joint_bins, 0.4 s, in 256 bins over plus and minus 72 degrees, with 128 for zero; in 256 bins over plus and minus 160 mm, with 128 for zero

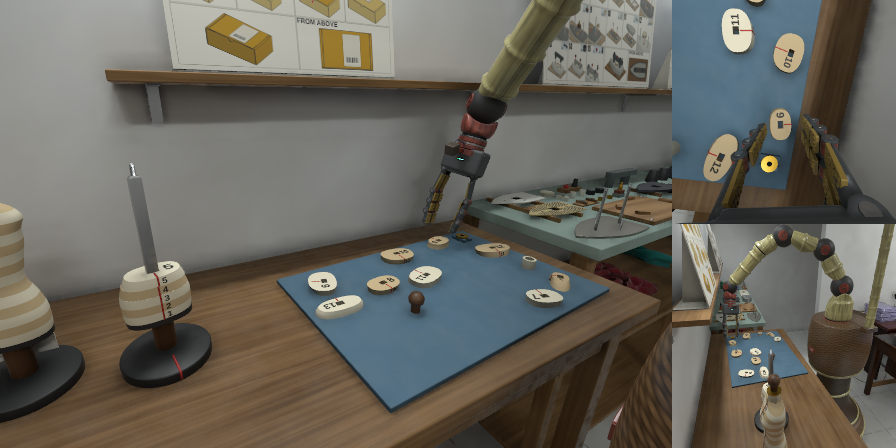R joints 26 32 31 74 22 47 38, 649 -210 74, 10 26 -96, 98 15 14, 56. Torso joints 180. Camera 148 473 355, 76 -55 -34, -58 -81 1

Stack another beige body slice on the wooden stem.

127 139 124 120 121 137 139 71 128
